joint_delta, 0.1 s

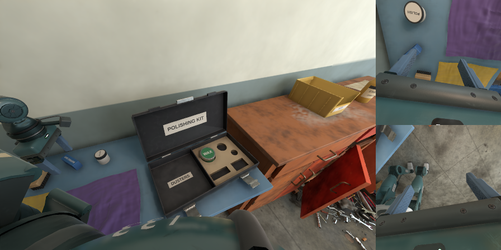R joints 111 76 -87 124 108 -107 35, 333 -320 292, 0 0 -100, 26 -97 0, 110. L joints 91 121 -95 119 90 -85 -57, 213 528 144, 2 -4 -100, -82 -57 0, 87. Torso joints 440. Base. Head 20 41. Camera 108 29 536, 71 26 -66, 35 -94 0

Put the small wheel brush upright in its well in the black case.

R502498502498503497501500 L494518491417496512409500 T498 B500500500 E499500
